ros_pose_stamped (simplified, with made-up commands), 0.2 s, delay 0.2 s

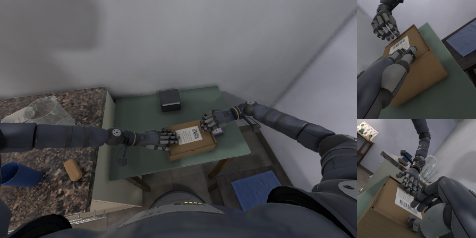R 429 -176 96, -10 64 -76, -12 75 65, 15, tips 16 35 122, 21 65 125, 4 65 126, -13 66 122, -27 68 109. L 382 58 37, 0 -28 -96, -14 95 -28, 30, tips 56 -104 74, 27 -144 96, 5 -154 101, -18 -145 97, -40 -123 85. Base. Head -6 56. Camera 119 -8 670, 56 -6 -83, -11 -99 0
right_pose: {position: {x: 0.4289, y: -0.1763, z: 0.0959}, orientation: {x: 0.071, y: -0.936, z: -0.345, w: 0.025}}
right_gripper: {position: 0.0147}
right_thumb: {thumb_x: 0.0160, thumb_y: 0.0354, thumb_z: 0.1221}
right_index: {index_x: 0.0210, index_y: 0.0651, index_z: 0.1254}
right_middle: {middle_x: 0.0037, middle_y: 0.0652, middle_z: 0.1258}
right_ring: {ring_x: -0.0128, ring_y: 0.0657, ring_z: 0.1218}
right_little: {little_x: -0.0273, little_y: 0.0678, little_z: 0.1093}
left_pose: {position: {x: 0.3823, y: 0.0581, z: 0.0372}, orientation: {x: 0.071, y: -0.987, z: 0.141, w: 0.011}}
left_gripper: {position: 0.0302}
left_thumb: {thumb_x: 0.0556, thumb_y: -0.1038, thumb_z: 0.0743}
left_index: {index_x: 0.0271, index_y: -0.1438, index_z: 0.0964}
left_middle: {middle_x: 0.0047, middle_y: -0.1542, middle_z: 0.1011}
left_ring: {ring_x: -0.0181, ring_y: -0.1454, ring_z: 0.0974}
left_little: {little_x: -0.0397, little_y: -0.1233, little_z: 0.0847}
base: {forward: 0.0000, left: 0.0000, turn_left: 0.000}
head: {pan: -0.106, tilt: 0.977}

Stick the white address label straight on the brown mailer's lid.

right_pose: {position: {x: 0.4273, y: -0.1691, z: 0.0759}, orientation: {x: 0.071, y: -0.937, z: -0.341, w: 0.026}}
right_gripper: {position: 0.0265}
right_thumb: {thumb_x: 0.0142, thumb_y: 0.0226, thumb_z: 0.1253}
right_index: {index_x: 0.0210, index_y: 0.0652, index_z: 0.1254}
right_middle: {middle_x: 0.0037, middle_y: 0.0653, middle_z: 0.1258}
right_ring: {ring_x: -0.0127, ring_y: 0.0654, ring_z: 0.1220}
left_pose: {position: {x: 0.3871, y: 0.0288, z: 0.0384}, orientation: {x: 0.071, y: -0.988, z: 0.133, w: 0.015}}
left_gripper: {position: 0.0273}
left_thumb: {thumb_x: 0.0553, thumb_y: -0.1042, thumb_z: 0.0750}
left_middle: {middle_x: 0.0036, middle_y: -0.1486, middle_z: 0.1067}
left_ring: {ring_x: -0.0174, ring_y: -0.1416, ring_z: 0.1000}
left_little: {little_x: -0.0398, little_y: -0.1230, little_z: 0.0851}
head: {pan: -0.109, tilt: 0.977}
